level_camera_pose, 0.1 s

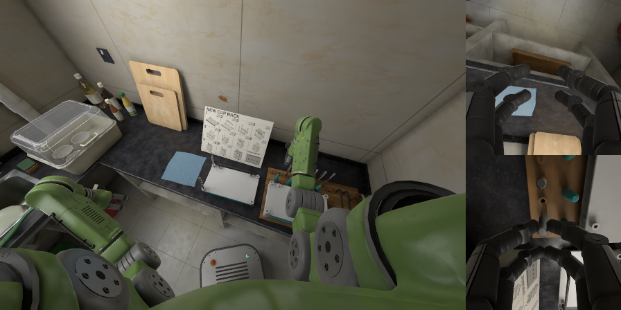R 301 690 451, 0 100 0, -29 0 -96, 7, tips 19 -12 147, 18 11 146, -18 7 144, -18 -5 144. L -487 653 218, 2 97 22, -99 0 11, 32, tips 18 24 146, 18 -24 147, -18 -24 147, -18 24 147. Base. Camera 858, 0 81 58, 100 0 0
R575672363500600500471500404007t500500500i500500500m500500500r500500500 L378663305502597522401500511032t500500500i500500500m500500500r500500500 B500500500

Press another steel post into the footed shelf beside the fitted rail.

R567670363500600500471500404000t500508497i500489496m500496498r500504498 L378663305503597522401500511032
